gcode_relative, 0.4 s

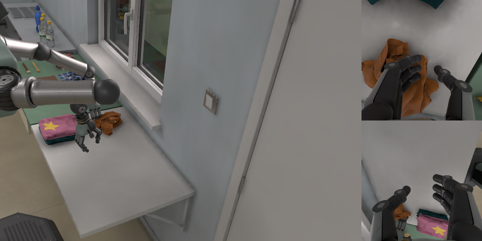R 401 -188 965, 21 -2 -98, -98 -1 -21, 47, tips 0 -34 145, 23 32 147, 0 31 147, -23 32 147. L 618 237 783, 4 -14 -99, 8 99 -13, 26, tips 0 36 145, 23 -10 147, 0 -8 146, -23 -8 146. Base. Camera -156 -1453 2049, 55 63 -55, 80 -59 12

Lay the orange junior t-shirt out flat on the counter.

T1 G91 G1 X0.0 Y0.0 Z0.0 A0.0 B0.0 C0.0 S47.5
T2 G91 G1 X0.5 Y0.5 Z0.8 A0.0 B0.0 C0.0 S28.3
